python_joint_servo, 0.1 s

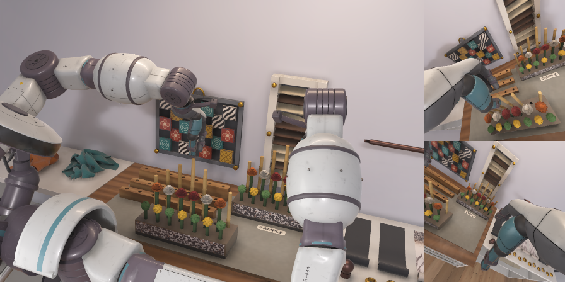R joints -33 83 115 107 95 -99 10, 488 -627 371, 0 0 -100, 100 0 0, 119, tips 21 -14 152, 30 130 154, 6 130 155. L joints 157 2 -88 95 86 -97 101, 623 -254 322, -2 -2 -100, -99 -16 3, 26, tips 21 -35 153, 33 -81 155, 9 -81 154. Torso joints 285. Base. Camera -540 -725 860, 87 31 -38, 36 -93 5
right.servo_j([-0.571, 1.443, 2.009, 1.863, 1.653, -1.721, 0.178])
right.gripper.move(0.119)
right.move_thumb(0.021, -0.014, 0.152)
right.move_index(0.030, 0.130, 0.154)
right.move_middle(0.006, 0.130, 0.155)
left.servo_j([2.744, 0.042, -1.528, 1.657, 1.509, -1.695, 1.757])
left.gripper.move(0.026)
left.move_thumb(0.021, -0.035, 0.153)
left.move_index(0.033, -0.081, 0.155)
left.move_middle(0.009, -0.081, 0.154)
torso.move(0.285)
base.move(0.000, 0.000, 0.000)

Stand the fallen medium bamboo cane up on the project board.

left.servo_j([2.747, 0.041, -1.522, 1.650, 1.513, -1.701, 1.750])
